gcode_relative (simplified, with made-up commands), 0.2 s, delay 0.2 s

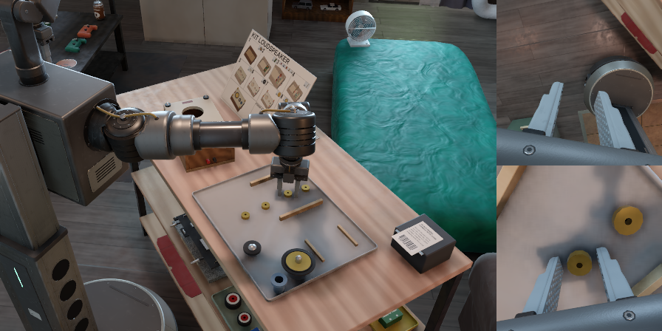R 433 -519 818, 0 0 -100, 34 -94 0, 39. L 402 399 1052, 0 0 -100, -3 -100 0, 36. Base. Camera -653 -958 1892, 68 36 -64, 48 -88 1

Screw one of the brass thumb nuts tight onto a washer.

T1 G91 G1 X0.1 Y-0.1 Z-0.3 A0.0 B0.0 C0.0 S22.7
